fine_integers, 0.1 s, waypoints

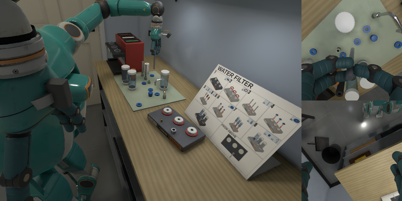R 260 -319 350, 0 0 -100, 0 100 0, 126, tips 0 -75 146, 12 74 147, -12 74 147. L 401 500 235, 1 0 -100, -29 -96 0, 0, tips 0 10 129, 12 -5 130, -12 -7 131. Base. Camera 398 -478 571, -1 83 -56, 100 4 5
26020,-31939,34976,19,31401,3,12610,0,-7490,14558,1151,7364,14673,-1151,7364,14673,40129,50026,23532,-31048,4633,-104,0,0,987,12936,1151,-526,12977,-1152,-720,13108,0,0,0

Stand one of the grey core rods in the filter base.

26031,-31949,34975,17,31389,55,12610,0,-7487,14560,1152,7360,14675,-1151,7360,14675,42254,44908,25219,-31016,4862,-44,0,0,839,12865,1151,-478,12985,-1151,-471,12995,-14,-37,4
